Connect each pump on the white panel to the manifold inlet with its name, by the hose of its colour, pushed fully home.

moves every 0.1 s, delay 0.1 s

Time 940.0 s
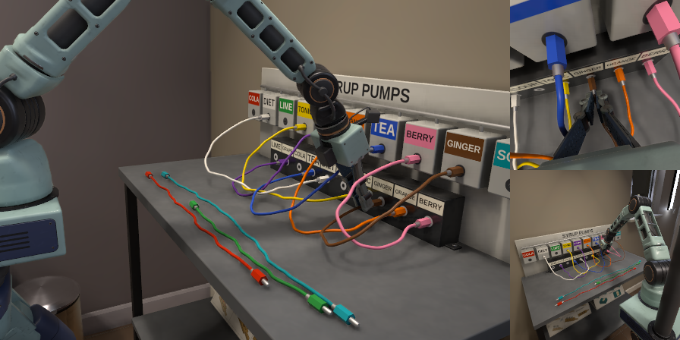C516 R560578467542587525550500413007e462467429

R515499510
R519498512
R523498514
hold
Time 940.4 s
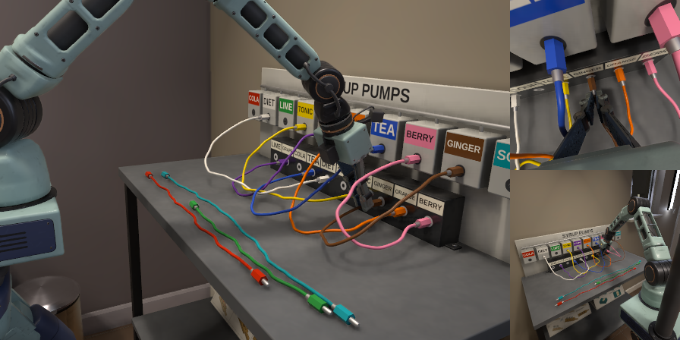C516 R560578467539589524550501413007e464468430

R520500512
R515501510
R510501507
R507501505
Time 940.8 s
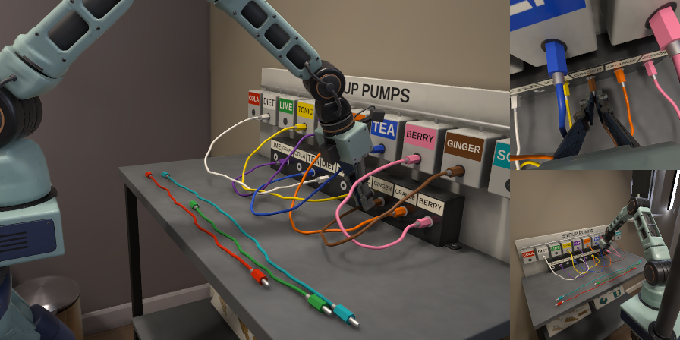C516 R560578467540588524550501413007e464468431

R505501504
R505501504
hold
hold
R502500503500500498515
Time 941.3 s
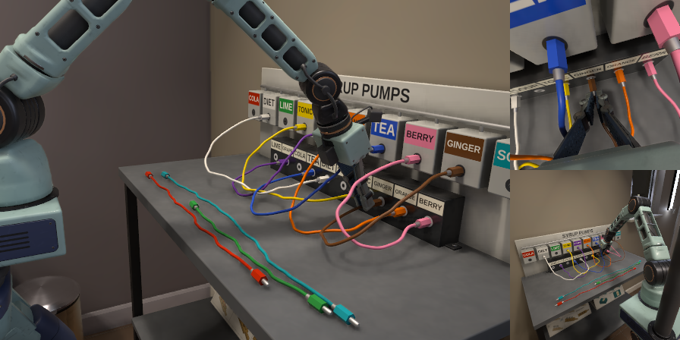C516 R560578467542587524550500413007e463467429

R500500502
R500500501501500499500
R502500500
R506500502
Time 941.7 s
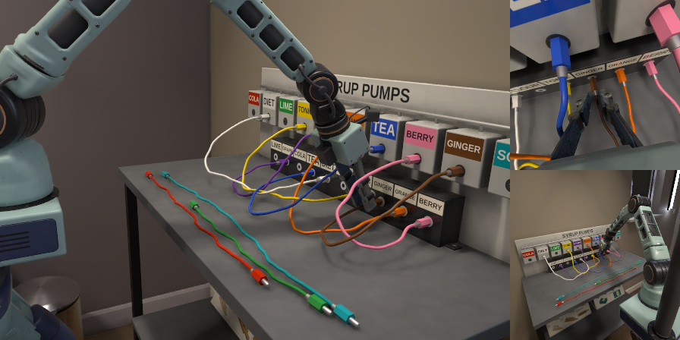C516 R560578467543587525549500413022e462466429

R508500505500501500500
R509501506
R509501506
R506500503
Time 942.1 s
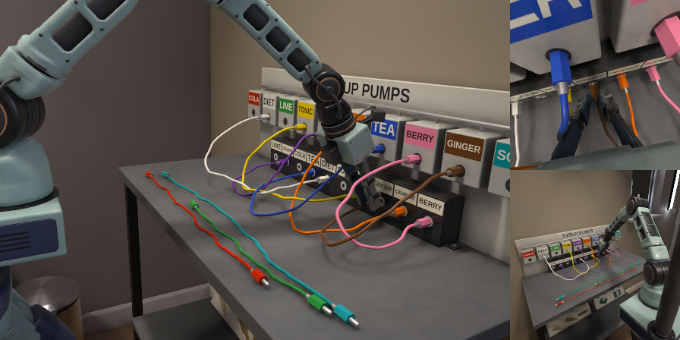C516 R563578469543587524549500413022e464468431

hold
hold
R500500500500501500478
hold
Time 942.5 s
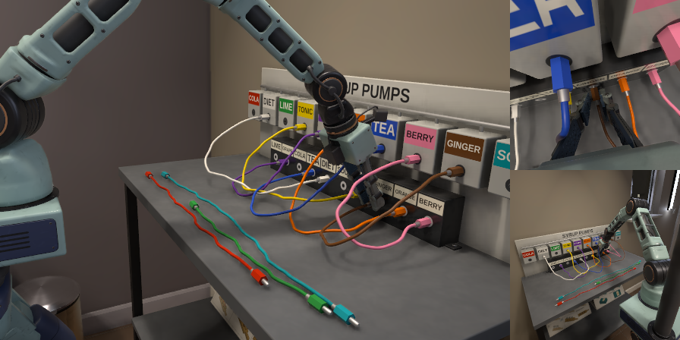C516 R565578470544587524549500413022e465469431

hold
hold
hold
hold
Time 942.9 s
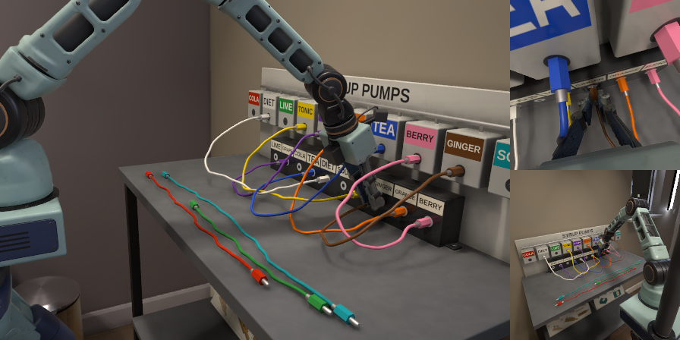C516 R565578469544587524548500412014e464469432

hold
R500499501
hold
R503499503
R507498505
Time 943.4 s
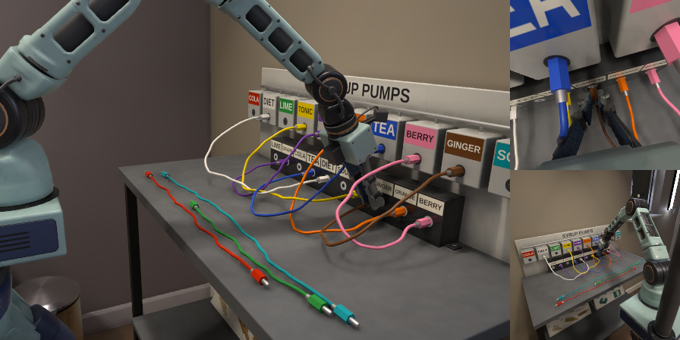C516 R565578469544587524548500412013e464469432

R510498507
R514498509
R517498511
R520498513
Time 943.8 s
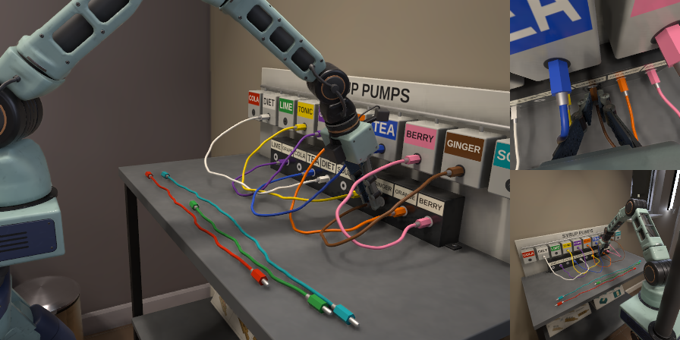C516 R565578469542588523548500412013e465470433

R519498512
R517498511
R512499508
R507499506
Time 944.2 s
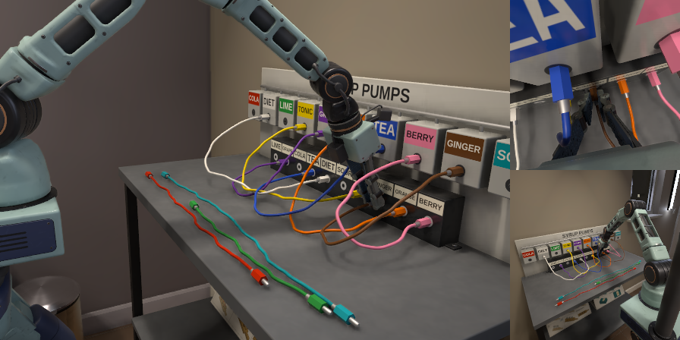C516 R566578470541588522548500412013e466471434

R504499504
R503499503
R503499503
hold
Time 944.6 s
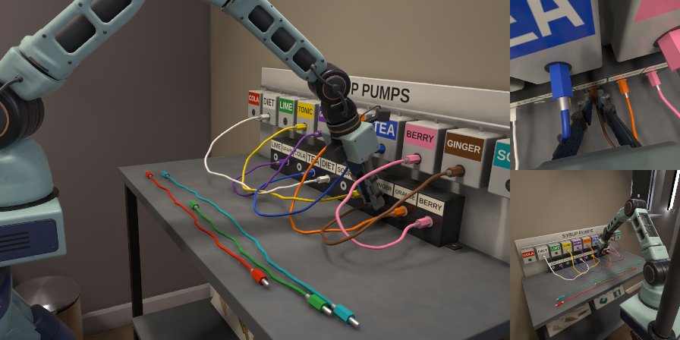C516 R566578470543587523548499412013e465470433

hold
R501499502501500499513
R499498501
R495493498
R491486494
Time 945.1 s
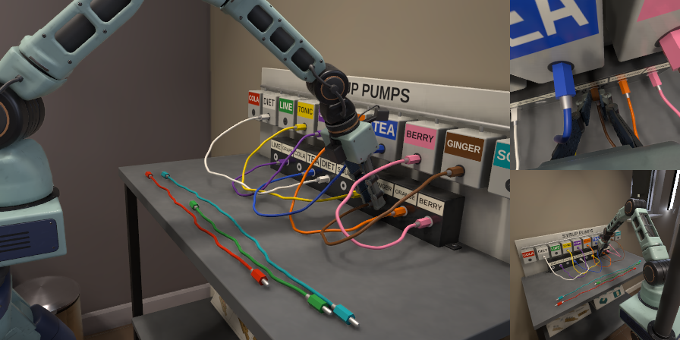C516 R565578470544587523548499412026e465469433

R486476492
R482469490
R480461488
R479458487
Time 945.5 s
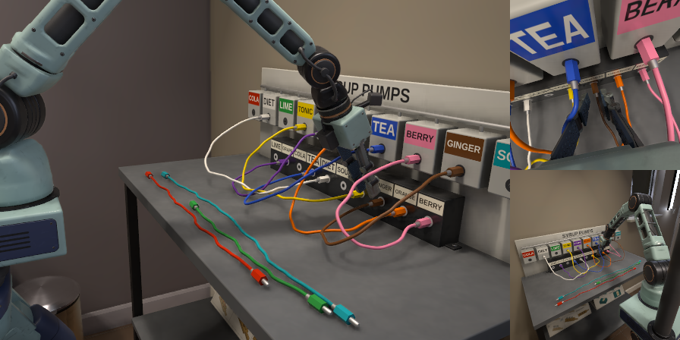C516 R560568467544586524548500412027e457462430

R478454488
R479455488
R482460490
R485465491
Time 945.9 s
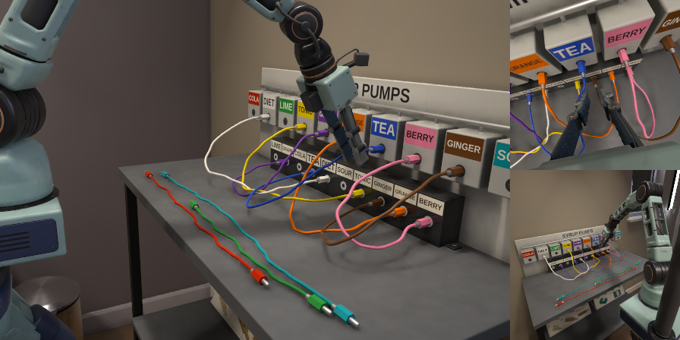C516 R550549462544586524548499412027e443451427

R489474494
R493483495
R497491497
hold
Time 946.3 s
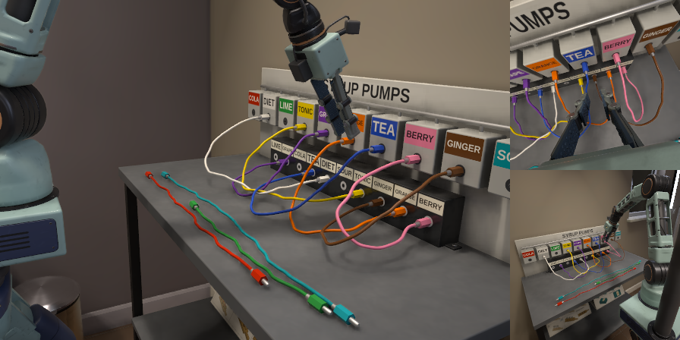C516 R545537459544587524548500412027e434447426

hold
hold
hold
B500496500
B500489500
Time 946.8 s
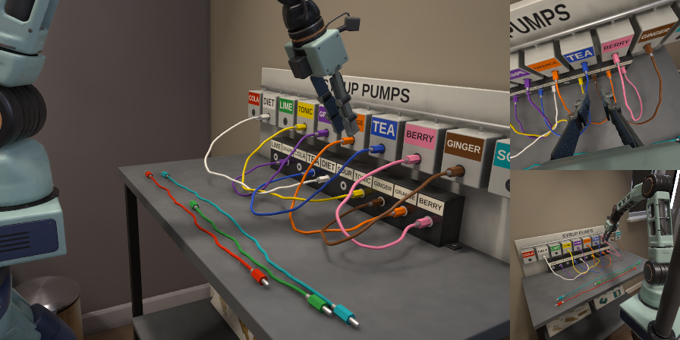C516 R545536459544587524548500412027e433447426

R500500499 B500481500
B500474500
B500471500
B500469501
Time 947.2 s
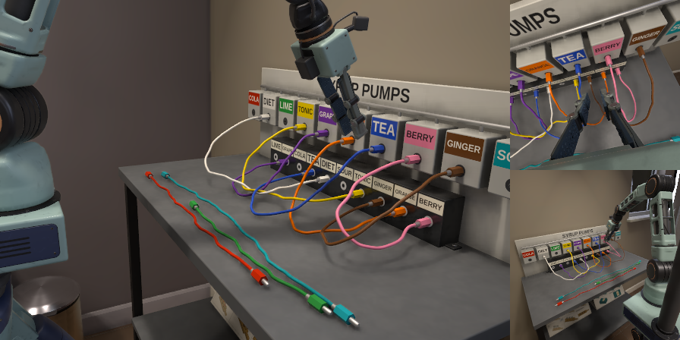C516 R548536452544587524548500412027e437447419

B500469501
B500472500
B500477500
B500484500
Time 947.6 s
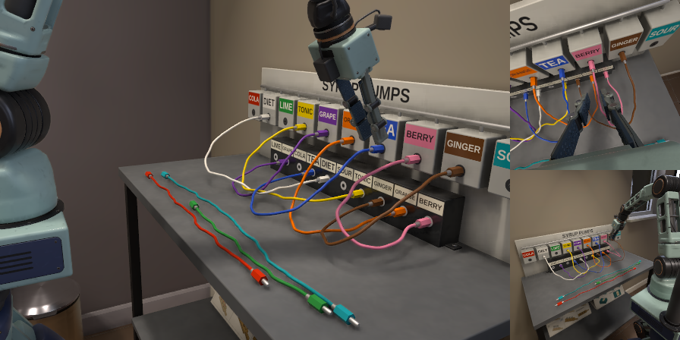C516 R554536441544587524548500412027e443447408

B500492500
hold
hold
R498502497500503500500 B500500500
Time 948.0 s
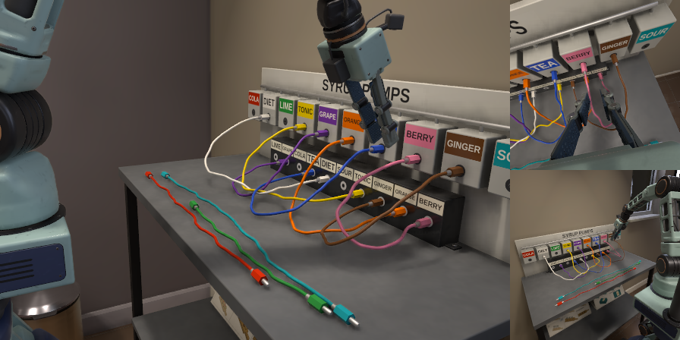C516 R557536437544587524548500412027e445447404

R496505491500507500500
R493507486500511500500
R491509483500514500500
R490511481500516500500
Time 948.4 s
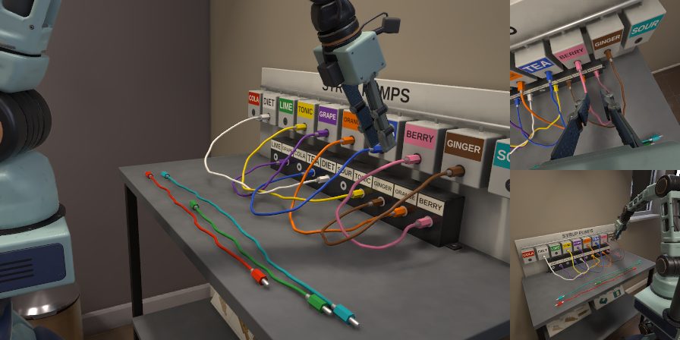C516 R555538433546587520539500408027e443446405

R490513479500518500500
R489513478500518500500
R489513478500518500500
R489513478500519500500
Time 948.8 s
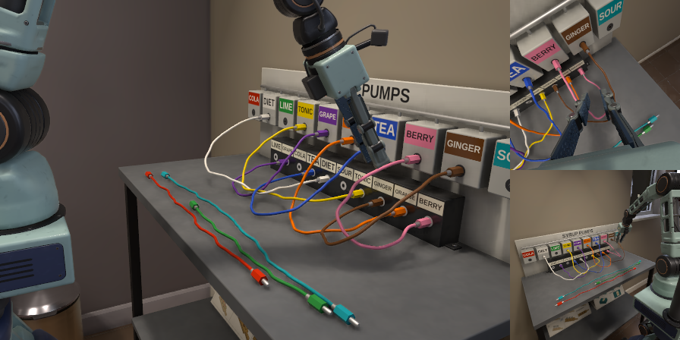C516 R550544425550587508515500401027e438444407

R489513478499519500500
R490513478499519500500
R490513478500519501500
R490513478500519501500
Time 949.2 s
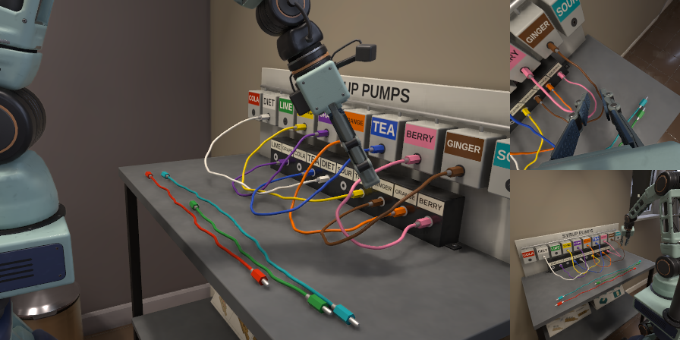C516 R545549415550586493486500401027e436444410

R489514477500519500500
R490513478500519500500
R491513478500519500500
R491513478500519500500
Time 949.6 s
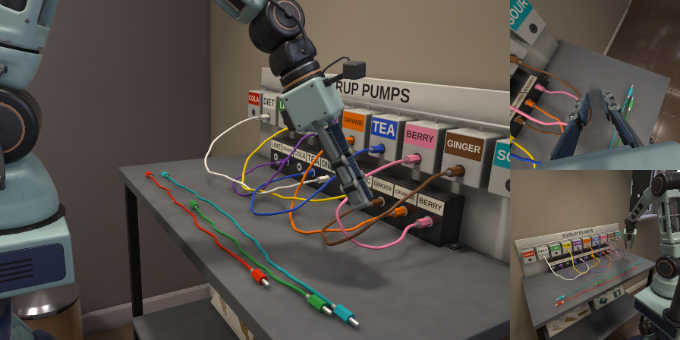C516 R541555405546587480459500409027e437444413

R490513477499519500500
R491513477499519500500
R491513478500519500500
R491513478500519500500
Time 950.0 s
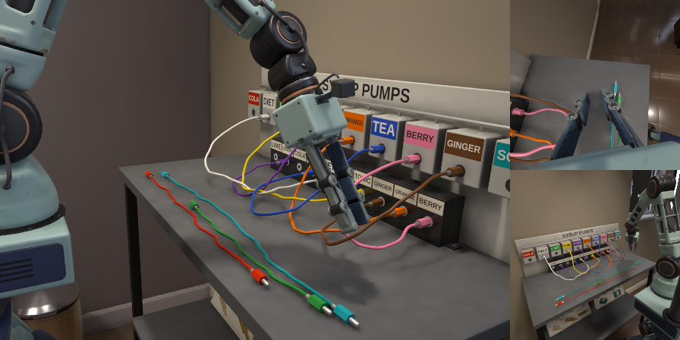C516 R536561395538587467435500424027e441446417

R491514479500518500500e514507505
R493516482500516500500
R495517486500514500500
R497515492500510500500
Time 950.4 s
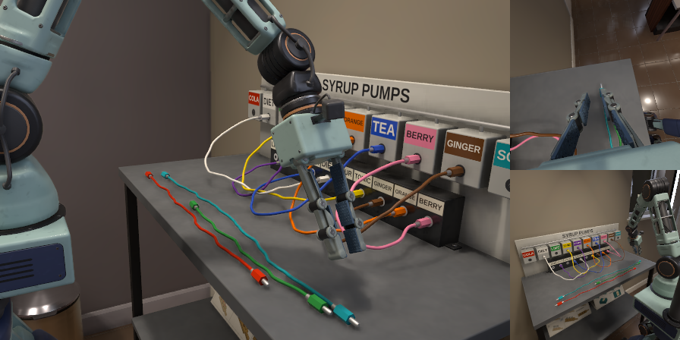C516 R533567386528587459417500444027e447449420

R499512497500505500500
R500507499500502500500
R500504500
hold
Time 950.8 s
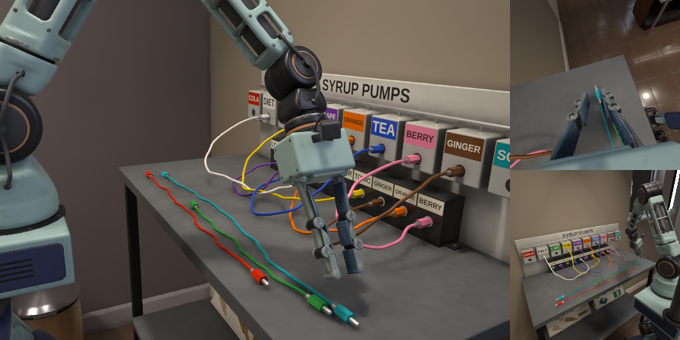C516 R532573384523587456412500453027e452452423

hold
hold
R501505495500499500494
R503510491500498501500
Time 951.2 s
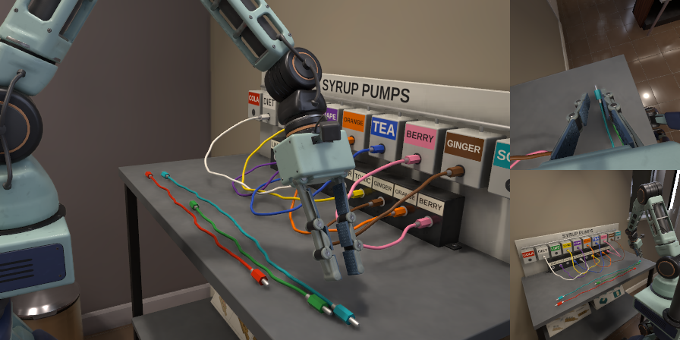C516 R532573384524587456412500453027e452452423

R503517490501498501500
R503520492501498500500
R501519495
R500515498
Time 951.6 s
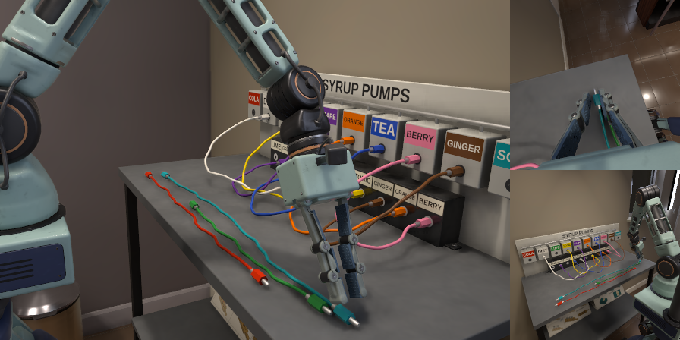C516 R533581380524587457413500450021e457455423

R500510500
R501506500
R503503502
R505501503
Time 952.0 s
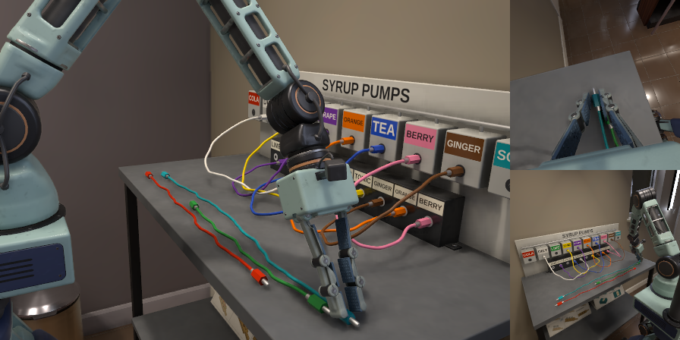C516 R533585380524587457413500450021e460458424

R506500504
R506500504
R506500504
R505500503
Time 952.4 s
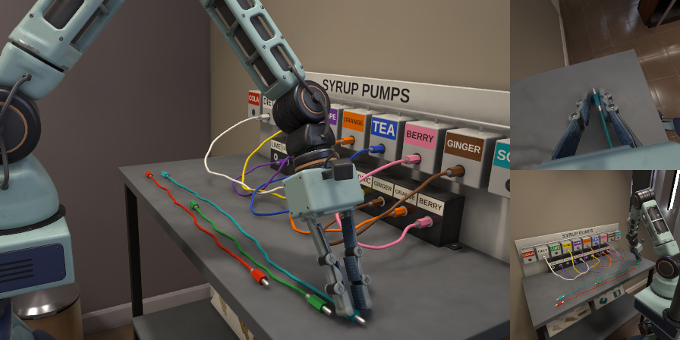C516 R536585382524587457413500450021e461459425

R504500502
hold
hold
hold
R498500502
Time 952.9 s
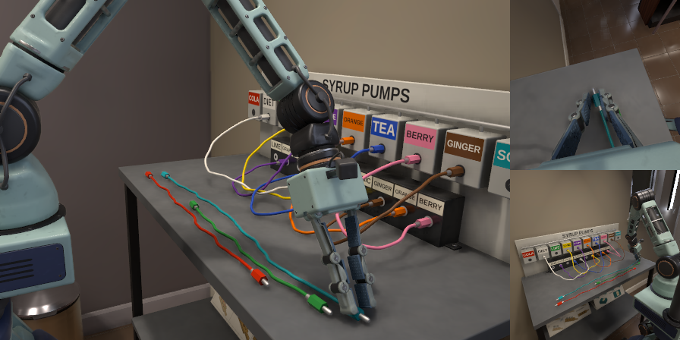C516 R537585382524587457413500450021e462459425

R497500505
R497500506
R497501505
R498502503
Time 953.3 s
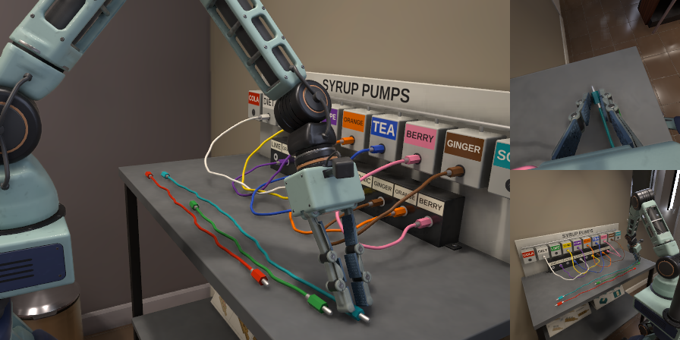C516 R536585384524587457413500450021e461459426

R499503502
R500504501
R500504500
hold
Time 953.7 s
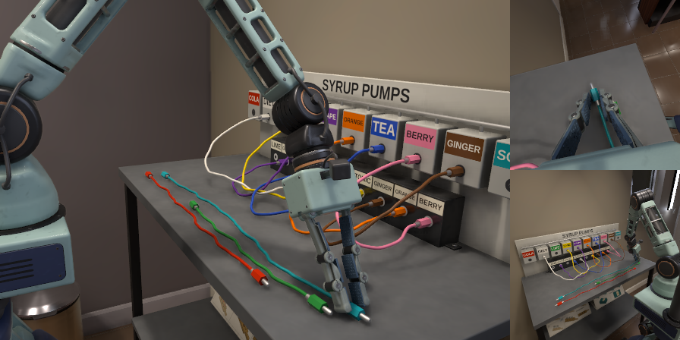C516 R536586385524587457413500450021e462460427

hold
R500500500500500500479
hold
hold
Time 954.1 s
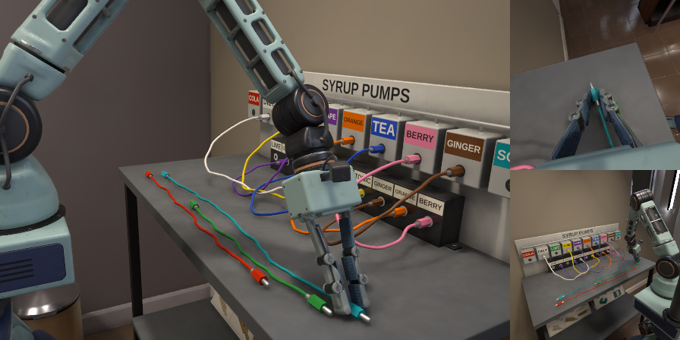C516 R536586385524587457413500450018e462460427

hold
hold
hold
hold
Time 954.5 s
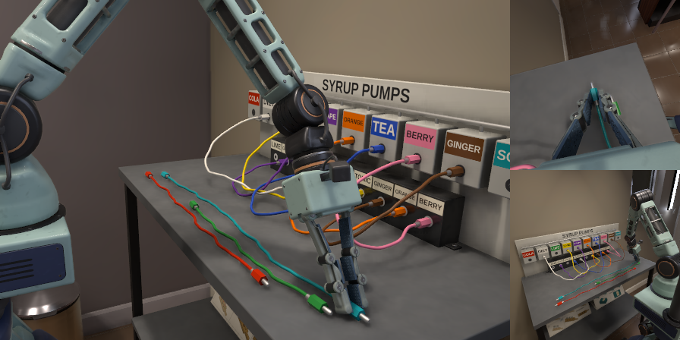C516 R536586385524587457413500450016e462460427

hold
R500491500500499500500
R501481500500497500500
R501473500500492500500
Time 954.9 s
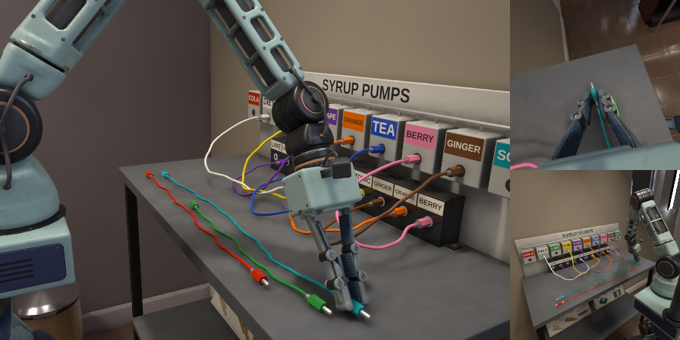C516 R536584385525587458414500449015e461459427

R503470500500487500500
R504466501500484500500
R505464502500482500500
R506463502500481500500
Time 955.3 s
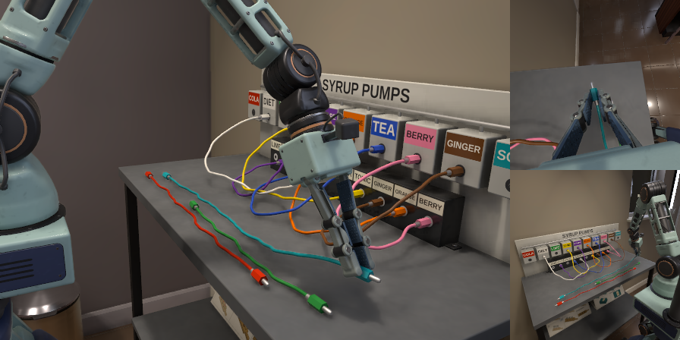C516 R537570385533587464426500433015e451451419

R508463502500481500500
R510464503500481500500
R512465504500481500500
R515467505500481500500
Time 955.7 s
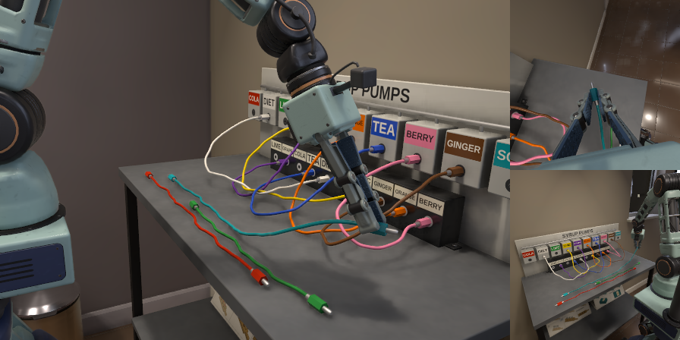C516 R541554386542587475448500414015e440445409

R518469507500481500500
R523475509500481500500
R528482511499481500500
R533489512499481500500
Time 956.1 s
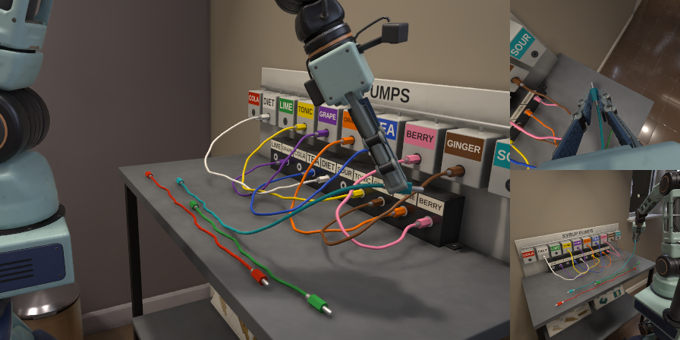C516 R550541390548587488474500403015e436444404

R534495513500481500500
R534499513500481500500
R534501513500481499500
R535502514500481499500
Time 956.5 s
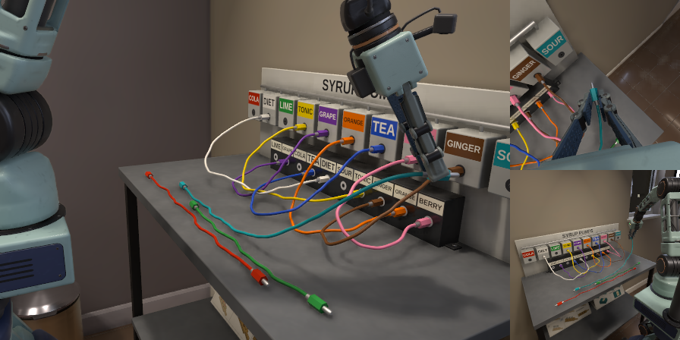C516 R565539395549587501503499400015e447448400

R534503513501481499500
R534507513501480499500
R533510512500481499500
R530513512500483499500
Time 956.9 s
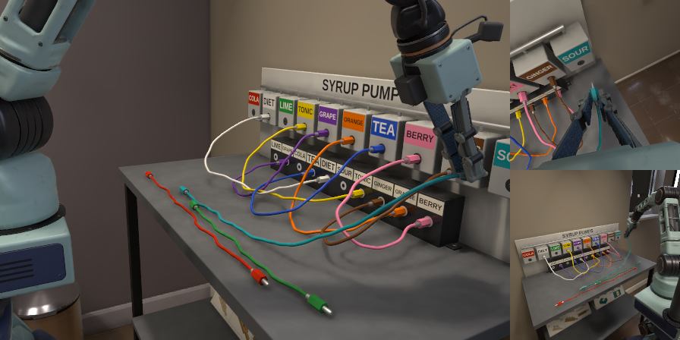C516 R580541401547587516532500405015e461456394

R526515511500486499500
R519513509500492499500
R513509507500497499500
R507505505
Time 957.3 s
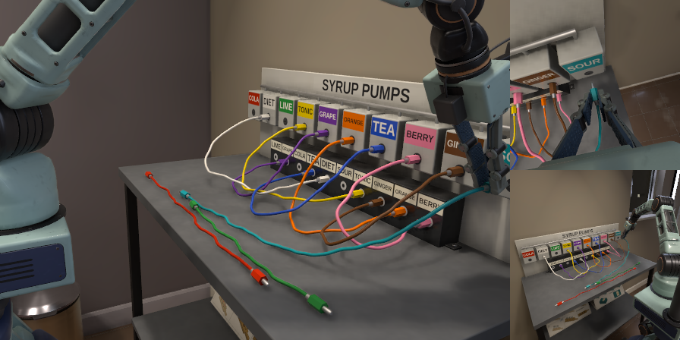C516 R590547405544587524547500412015e473467390

R503502502
R501500500500500500500
hold
hold
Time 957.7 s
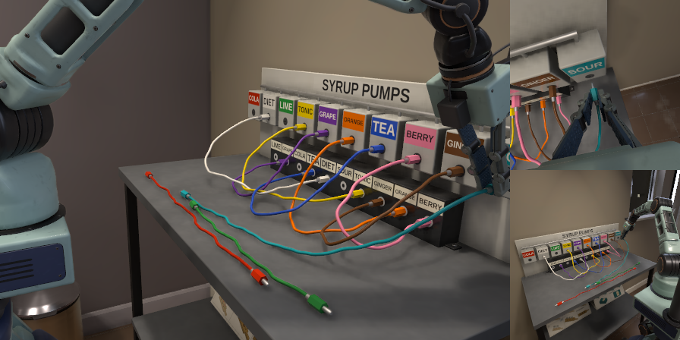C516 R591548406544587524548500412015e475469390

hold
R501500501
R503501503
R504501504
R505500503
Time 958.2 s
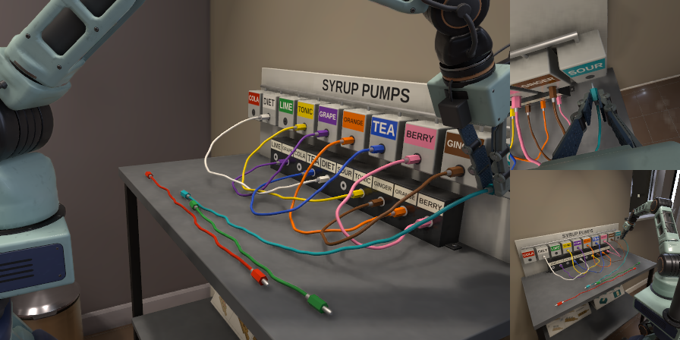C516 R592548406544587524548500412015e476470390

R505499502
R505500503
R505500504
R505500504
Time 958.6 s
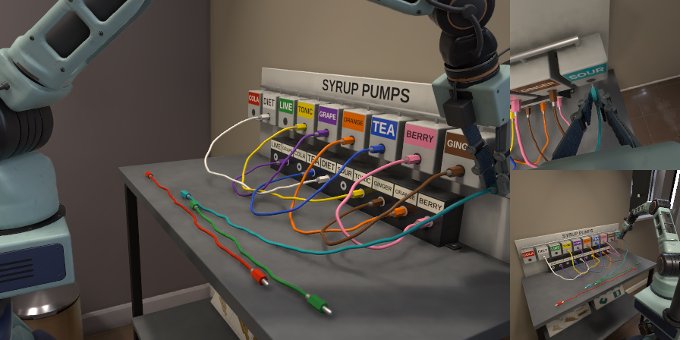C516 R594548408544587524548500412015e477471391

R506500503
R507500504
R508500505
R510499506
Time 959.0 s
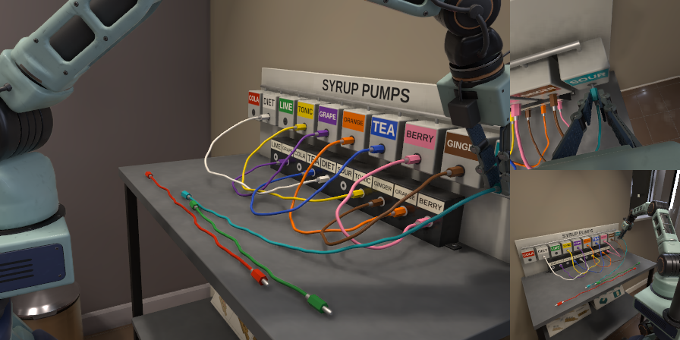C516 R596548409543587524548500412015e480474392

R512499507
R513499508
R515499509
R517499511
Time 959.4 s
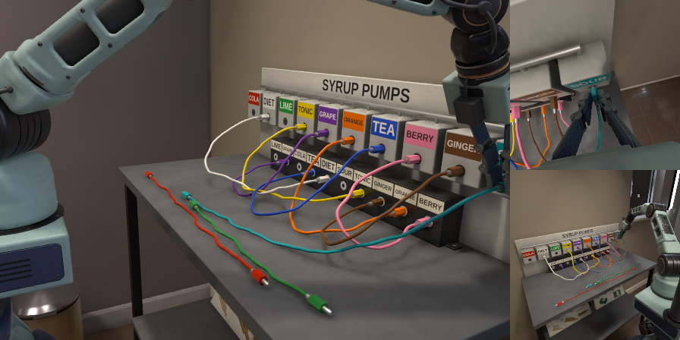C516 R597548409541588523548500412015e482477393

R517499510
R514500509
R509500506
R505500503
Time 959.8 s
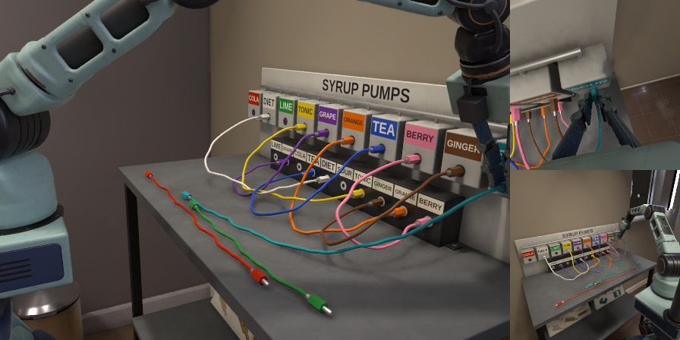C516 R599548410541589523548501412015e484479394

R503500502
R501500501
hold
hold
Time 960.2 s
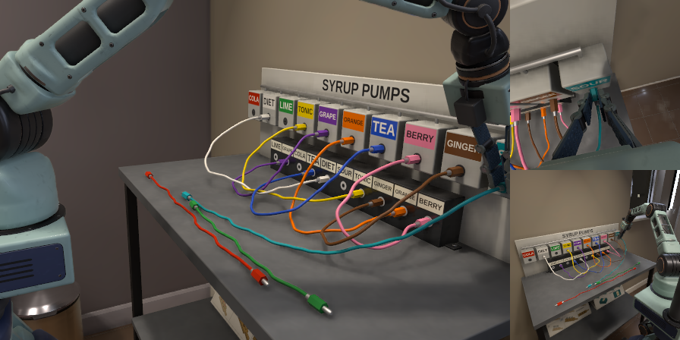C516 R598548410543587523548500412015e482476393

R500500501500500499511
R499499500
R494493498
R487487496501499500500
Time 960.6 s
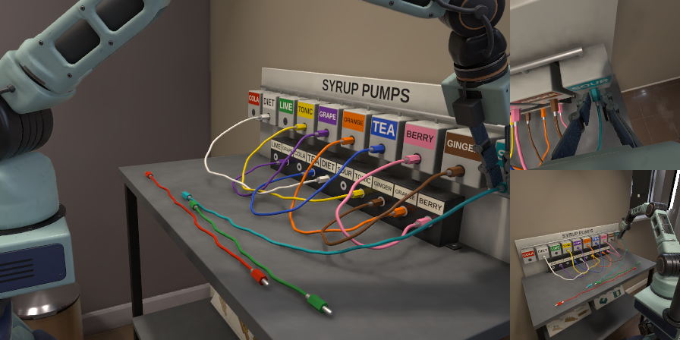C516 R598548410544587523548499412027e481475393

R476484501501496500500
R467486508500492500500
R460492518500488500500
R456500525500485501500
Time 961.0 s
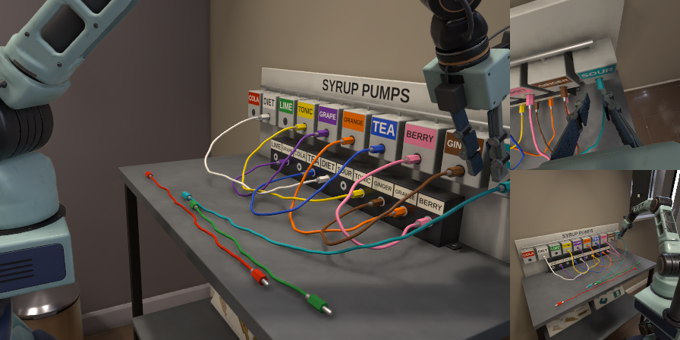C516 R589542411543586526553500415027e473466391

R454505529500483501500
R455507529500483501500
R456508529500483501500
R456508529500483501500
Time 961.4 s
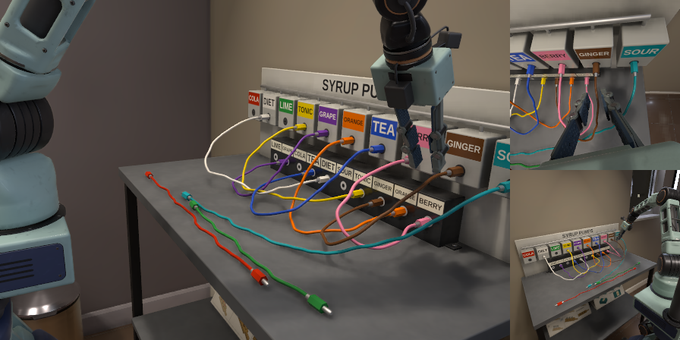C516 R569543423536586535571499430027e461457390

R455509529500483501500
R456509529500483501500
R456509529501483501500e489494497
R457509528501483501500e490495497
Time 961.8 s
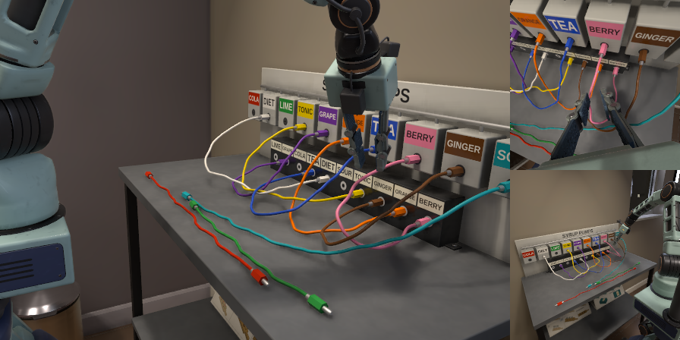C516 R550547436526587543587499450027e454452390

R456509529500483501500e491495500
R455510530500483501500e492495503
R456510529500483501500e493496504
R455509530500483501500
